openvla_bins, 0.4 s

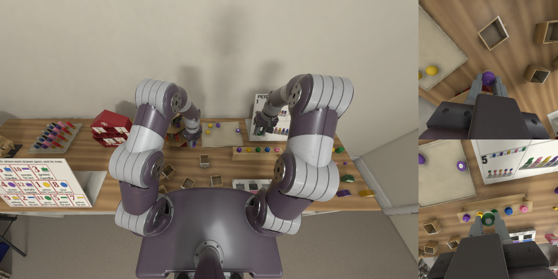R 268 -39 741, 0 54 84, 100 -1 0, 29. L -93 21 793, -7 61 79, -69 54 -48, 28. Base. Head 0 57. Camera 790, 0 -54 -84

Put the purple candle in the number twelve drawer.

127 129 126 128 128 128 0 127 129 127 128 128 128 0 71 166 127 128 128
